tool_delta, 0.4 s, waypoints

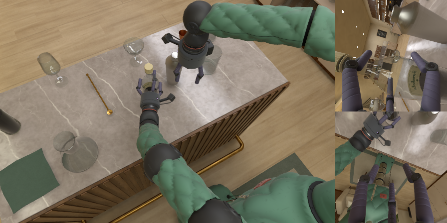R 90 648 437, 0 100 0, 11 0 99, 63. L -40 863 564, 2 1 100, 71 70 -2, 93. Camera 1047, 3 91 42, 100 -4 0

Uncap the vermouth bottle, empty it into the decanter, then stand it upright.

R537500526500500500500 L557525435501501501490
